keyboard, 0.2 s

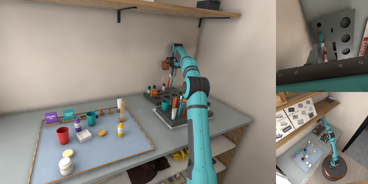R 332 388 1231, 1 100 0, 49 -1 -87, 22. Camera 557, 2 42 91, 100 -5 0

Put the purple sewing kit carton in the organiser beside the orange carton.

> d1 r14 z6
